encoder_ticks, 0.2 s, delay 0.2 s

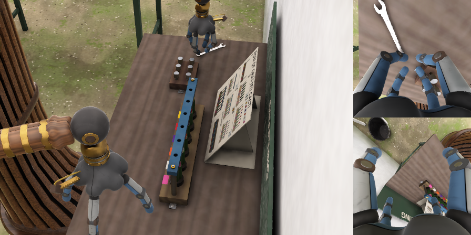R joints 86 94 -82 104 96 -97 -72, 557 -593 381, 0 0 -100, 0 100 0, 195, tips 0 -110 179, 109 0 179, 0 109 179, -109 0 179. L joints 69 80 -106 89 -101 73 2, 661 520 76, 0 1 -100, 93 -37 0, 37, tips 0 28 179, 29 0 179, 0 -29 179, -29 0 179. Torso joints 415. Base. Camera 859 -1196 1328, -13 69 -71, 99 17 -2
3028,3119,1117,3228,3141,946,1233,195,0,-110,179,109,0,179,0,109,179,-109,0,179,2829,2958,838,3056,905,2883,2066,37,0,28,179,29,0,179,0,-29,179,-29,0,179,415,0,0,2048

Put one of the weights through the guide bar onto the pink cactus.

3028,3119,1118,3228,3141,946,1233,195,0,-110,179,109,0,179,0,109,179,-109,0,179,2827,2991,837,3170,912,2899,1996,37,0,28,179,28,0,178,0,-28,179,-29,0,179,415,0,0,2048
